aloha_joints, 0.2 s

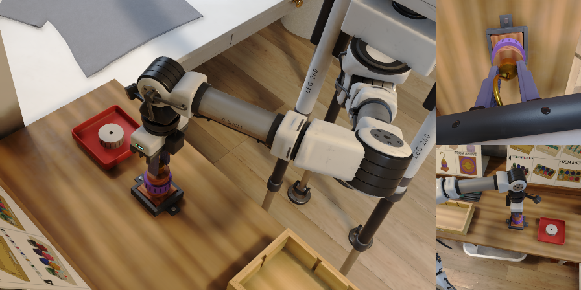R joints -28 113 85 105 66 89 -170, 656 -217 952, 0 1 -100, -100 -5 0, 24. Torso joints 544. Base. Camera 1128 185 1784, -55 -32 -77, -62 78 12
[-0.497, 1.972, 1.478, 1.833, 1.158, 1.558, -2.969, 0.22, 0.544, 0.000, 0.000, 0.000]

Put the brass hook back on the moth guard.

[-0.497, 1.968, 1.485, 1.837, 1.165, 1.551, -2.970, 0.00, 0.544, 0.000, 0.000, 0.000]
